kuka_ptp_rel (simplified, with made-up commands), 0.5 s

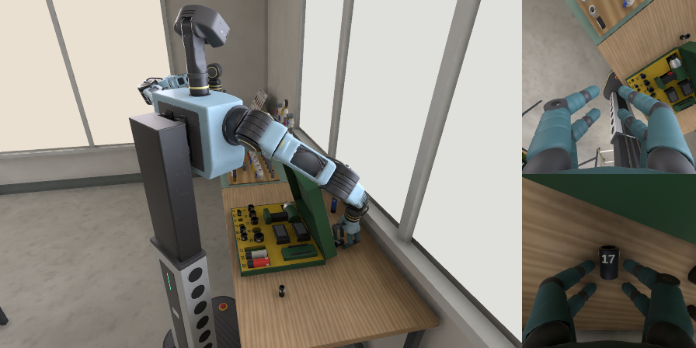R joints 43 51 -80 64 85 -48 -65, 456 -356 19, 5 17 -98, 28 95 17, 37, tips 18 -27 131, 19 27 131, -19 27 131, -19 -27 131. L joints 84 85 -64 133 104 -105 160, 330 301 437, 0 0 -100, 34 -94 0, 24, tips 19 20 131, 19 -20 131, -19 -20 131, -19 20 131. Torso joints 856. Base. Camera -451 -783 812, 63 64 -45, 71 -70 -1

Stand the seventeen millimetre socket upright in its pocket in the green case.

R: PTP_REL {A1 0.01, A2 0.07, A3 -0.01, A4 0.15, A5 -0.05, A6 -0.01, A7 0.10}
R: GRIP(6.4)
R: SET_thumb({thumb_x 0.0, thumb_y 15.0, thumb_z -4.3})
R: SET_index({index_x 0.0, index_y -21.0, index_z -6.3})
R: SET_middle({middle_x 0.0, middle_y -20.2, middle_z -5.9})
R: SET_ring({ring_x 0.0, ring_y 19.8, ring_z -5.4})
L: PTP_REL {A1 0.01, A2 0.07, A3 0.01, A4 0.04, A5 0.02, A6 0.02, A7 -0.03}
